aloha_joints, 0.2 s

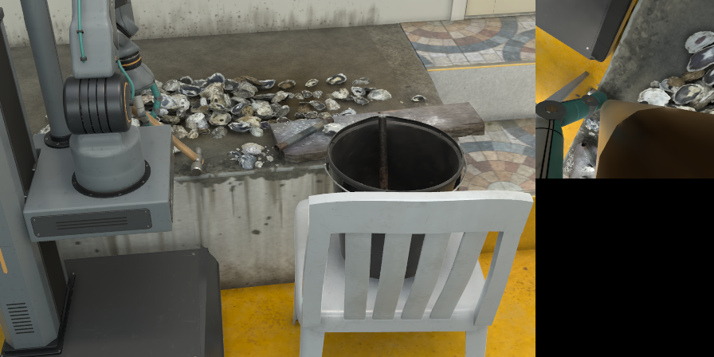R joints -88 35 132 -38 22 24, 115 347 575, 18 -7 -98, 1 100 -7, 15, tips 0 -32 146, 3 4 145, -6 6 144. Torso joints 254. Camera 294 -1275 1526, 6 81 -58, 100 -9 -2
[-1.541, 0.612, 2.302, -0.660, 0.392, 0.412, 0.10, 0.000, -0.032, 0.146, 0.003, 0.004, 0.145, -0.006, 0.006, 0.144, 0.254]

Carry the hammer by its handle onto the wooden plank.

[-1.573, 0.566, 2.300, -0.782, 0.493, 0.492, 0.15, 0.000, -0.003, 0.133, -0.026, -0.014, 0.116, 0.020, -0.012, 0.120, 0.255]
